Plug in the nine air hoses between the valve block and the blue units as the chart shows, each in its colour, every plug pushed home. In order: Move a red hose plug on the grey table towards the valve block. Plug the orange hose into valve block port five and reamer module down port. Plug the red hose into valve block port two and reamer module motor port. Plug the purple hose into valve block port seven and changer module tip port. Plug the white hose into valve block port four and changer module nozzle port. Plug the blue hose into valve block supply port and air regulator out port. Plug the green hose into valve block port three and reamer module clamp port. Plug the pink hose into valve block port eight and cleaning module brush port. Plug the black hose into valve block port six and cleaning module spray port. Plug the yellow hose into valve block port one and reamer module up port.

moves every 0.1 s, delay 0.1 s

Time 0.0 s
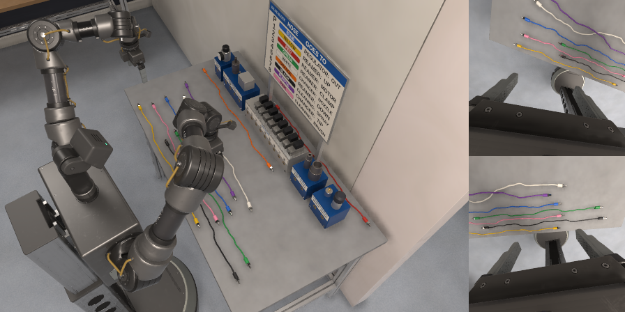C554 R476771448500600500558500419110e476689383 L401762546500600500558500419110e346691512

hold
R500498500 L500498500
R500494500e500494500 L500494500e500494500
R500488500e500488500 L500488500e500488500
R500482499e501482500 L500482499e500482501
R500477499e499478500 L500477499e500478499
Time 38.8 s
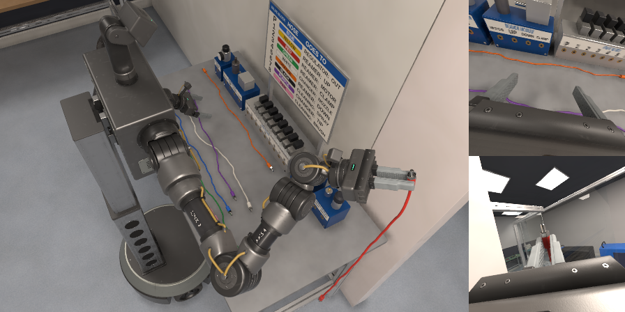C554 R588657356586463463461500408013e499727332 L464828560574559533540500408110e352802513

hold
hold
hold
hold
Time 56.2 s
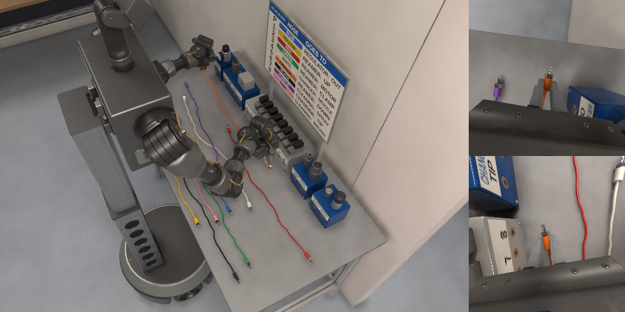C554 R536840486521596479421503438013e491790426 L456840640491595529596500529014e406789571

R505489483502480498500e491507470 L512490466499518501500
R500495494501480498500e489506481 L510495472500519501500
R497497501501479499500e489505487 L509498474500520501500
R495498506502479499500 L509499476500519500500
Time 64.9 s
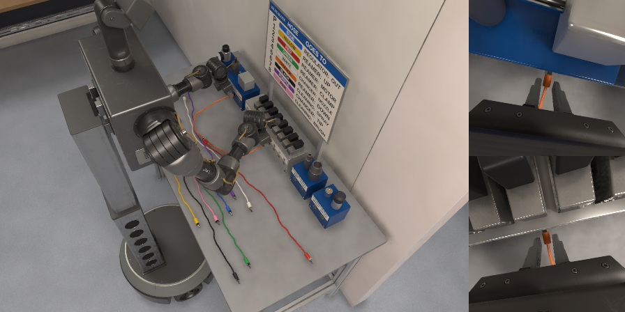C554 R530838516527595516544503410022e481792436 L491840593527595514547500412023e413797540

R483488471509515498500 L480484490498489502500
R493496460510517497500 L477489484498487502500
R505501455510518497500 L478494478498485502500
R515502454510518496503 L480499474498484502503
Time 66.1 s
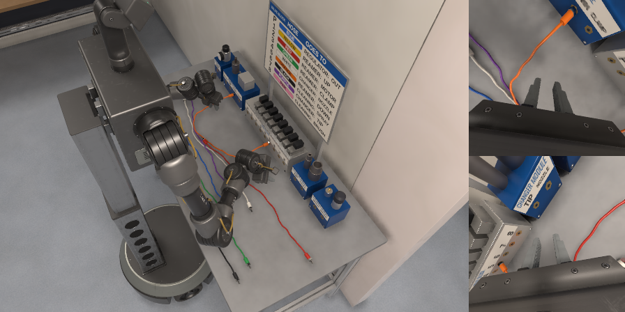C554 R542835465554582517476534409025e482789383 L472836564513597519589497454026e389797553

R524503444502520498500 L491503472498484498500
R525502443502519499500 L491503472499484497500
R525502443502519501500 L491503472499485497500
R524503443501518503500 L491503474500485497500
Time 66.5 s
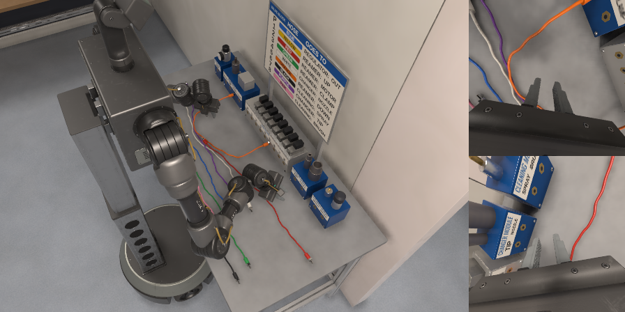C554 R552837442558581504454538420025e474789376 L469837553513597521597493476026e388794560

R524503444501518503500 L491504474500484497500
R524503443501517504500 L491505475500484497500
R524502443501516505500 L492505476500485497500
R523503445501516506500 L493505478500486497500
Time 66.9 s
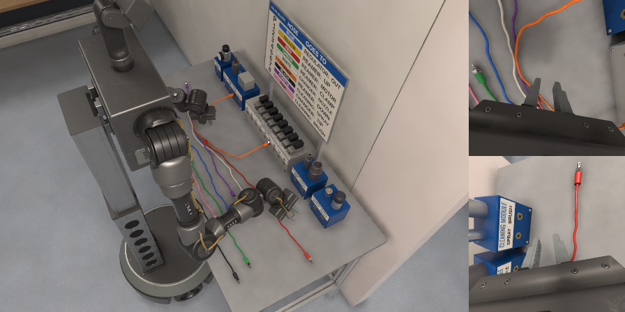C554 R561838419553584492434536435025e466793383 L465839542512596525599489497026e392792567

R522504448501515507500 L493505480501488498500
R519505455502513507500 L494505483501490498500
R516505463502510505500 L496504486501491499500
R513505471501508504500e516497503 L497504489500493499500
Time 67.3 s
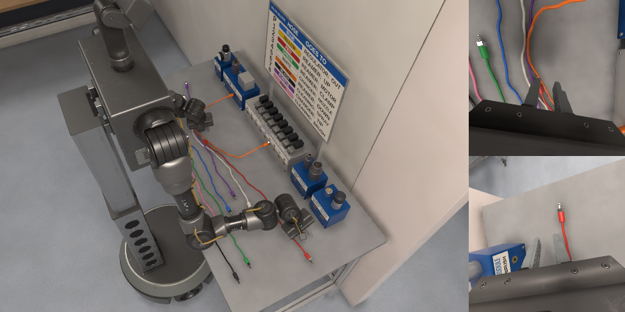C554 R570840399543589485419531450025e471795393 L463841535511595528598485513026e398791568

R509504478501505502500e513497498 L496503490500495499500
R506503485500503501500e509498498 L497502492500497499500
R502502494e504499500
R501500499e502499500 L499501499
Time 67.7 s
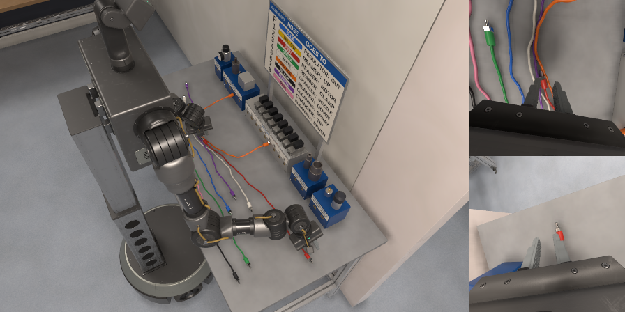C554 R573842391539590483415529456025e475794392 L461842531510595529597484519026e400791568

R500499501500500500500e501500500
R500500500
hold
hold
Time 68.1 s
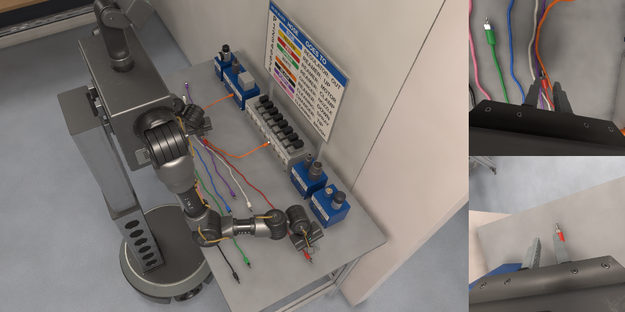C554 R573842391539590483415528456025e475794392 L461843531510595529597484519026e399791568

R499503500499500502500
R496506500497499505500
R494511500495498509500
R493515500493496513500
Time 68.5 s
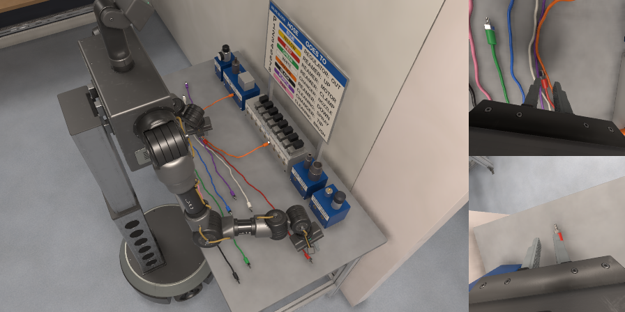C554 R573843391536591482414525455025e476794392 L461842531510595529597484519026e399791568

R493516500493496514500
R493515500493497513500
R495514500495498509500
R496513499497499505500
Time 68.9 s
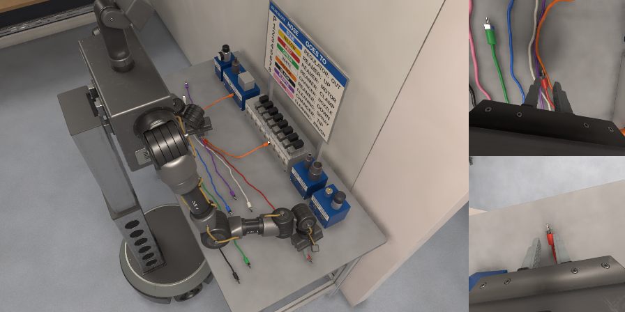C554 R570850391519594473414503449025e484791390 L461842531510595529597484519026e399791568

R498511500
R498508501
R499505501
hold
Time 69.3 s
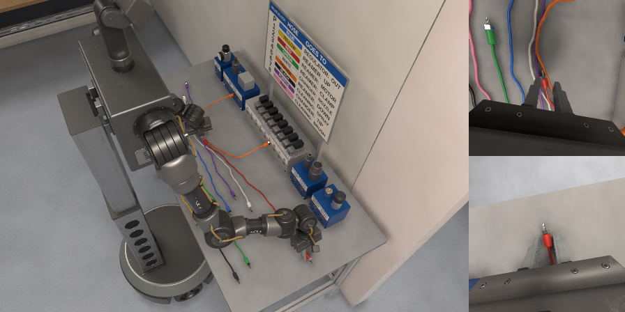C554 R569854391517594472414500449025e484791390 L461842531510595529597484519026e399791568

hold
R500501500500500500474
hold
hold
hold
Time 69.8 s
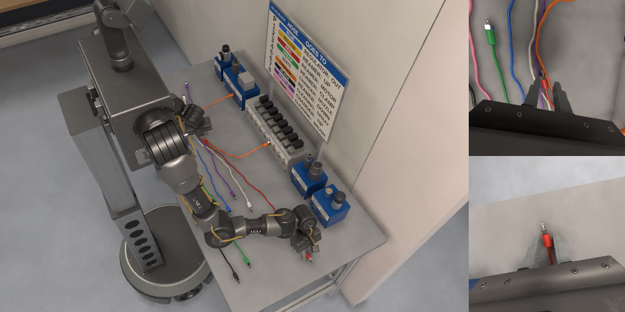C554 R569854391517594471414500449014e484791390 L461842531510595529597484519026e399791568

hold
hold
hold
hold
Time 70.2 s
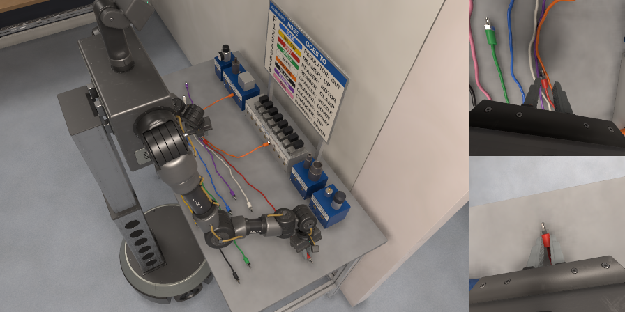C554 R569854391517594472414500449013e484791390 L461842531510595529597484519026e399791568

L501502499499497501496
L502505498497493502500
L503508497495489503500
L503510498494486504500
